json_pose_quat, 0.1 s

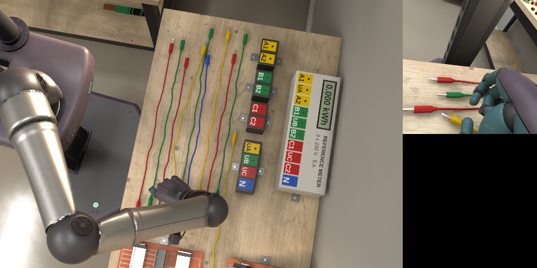R 402 -125 45, -9 -19 -98, -92 39 1, 10, tips 18 30 106, 18 65 108, 6 44 74, -10 40 66, -22 39 60. Base. Camera 540 -175 1435, -7 19 -98, 96 28 -2
{"arm": {"position": [0.402, -0.125, 0.045], "rotation": [0.089, 0.550, -0.828, 0.055], "gripper": 0.010, "thumb": [0.018, 0.030, 0.106], "index": [0.018, 0.065, 0.108], "middle": [0.006, 0.044, 0.074], "ring": [-0.010, 0.040, 0.066], "little": [-0.022, 0.039, 0.060]}, "base": [0.000, 0.000, 0.000]}

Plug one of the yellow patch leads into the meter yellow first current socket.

{"arm": {"position": [0.402, -0.124, 0.043], "rotation": [0.088, 0.550, -0.829, 0.055], "thumb": [0.018, 0.029, 0.106], "index": [0.017, 0.066, 0.108], "little": [-0.021, 0.039, 0.060]}}
